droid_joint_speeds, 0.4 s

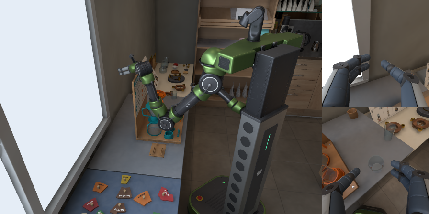R joints -11 -3 118 42 -75 77, 564 -58 109, 70 13 -71, 18 -98 0, 70, tips 0 -44 145, 12 43 147, -12 43 147. L joints 37 32 131 51 -95 90, 596 469 477, 85 40 -34, 43 -90 0, 24, tips 0 21 145, 12 -20 146, -12 -21 147. Torso joints 573. Base. Camera -706 1101 1075, 70 -49 -52, -58 -81 -1

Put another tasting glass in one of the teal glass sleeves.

[0.01, 0.08, -0.35, 0.07, 0.19, -0.20, 0.57, 0.000, 0.012, 0.000, 0.000, -0.008, 0.000, 0.000, -0.008, 0.000, 0.00, 0.00, 0.00, 0.00, 0.00, 0.00, 0.81, 0.000, 0.000, 0.000, 0.000, 0.000, 0.000, 0.000, 0.000, 0.000, 0.000, 0.000, 0.000, 0.000]
